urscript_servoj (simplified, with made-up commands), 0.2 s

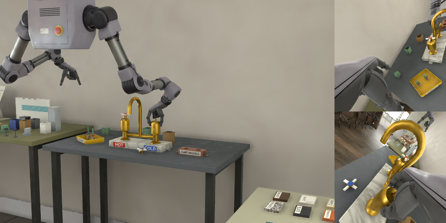R joints 13 15 79 52 -94 -92, 433 -285 147, 0 0 -100, -2 100 0, 47, tips 14 14 124, 23 76 125, 5 76 125, -11 41 62, -27 38 57. L joints -6 36 132 45 -80 -5, 414 304 358, 0 0 -100, -85 53 0, 71, tips 15 12 123, 26 -105 125, 5 -44 74, -11 -40 66, -27 -38 59. Torso joints 713. Base. Camera -1669 -1419 561, 88 45 -14, 45 -89 0
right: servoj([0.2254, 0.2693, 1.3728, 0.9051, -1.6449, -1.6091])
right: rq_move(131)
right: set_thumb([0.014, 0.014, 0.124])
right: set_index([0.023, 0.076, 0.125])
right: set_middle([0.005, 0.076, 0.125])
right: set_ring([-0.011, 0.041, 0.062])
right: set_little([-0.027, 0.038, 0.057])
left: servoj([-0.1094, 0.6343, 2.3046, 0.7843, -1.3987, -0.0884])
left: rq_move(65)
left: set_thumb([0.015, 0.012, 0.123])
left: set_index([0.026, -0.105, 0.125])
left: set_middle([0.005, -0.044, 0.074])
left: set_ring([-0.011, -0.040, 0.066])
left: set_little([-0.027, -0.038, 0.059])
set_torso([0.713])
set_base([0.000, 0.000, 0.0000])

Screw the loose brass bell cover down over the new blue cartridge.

right: servoj([0.1056, 0.2971, 1.5158, 0.9123, -1.4366, -1.2945])
right: rq_move(170)
right: set_thumb([0.019, 0.060, 0.108])
right: set_index([0.021, 0.051, 0.118])
right: set_middle([0.005, 0.052, 0.117])
right: set_ring([-0.011, 0.041, 0.059])
right: set_little([-0.027, 0.038, 0.055])
left: set_thumb([0.015, 0.013, 0.123])
left: set_middle([0.005, -0.043, 0.074])
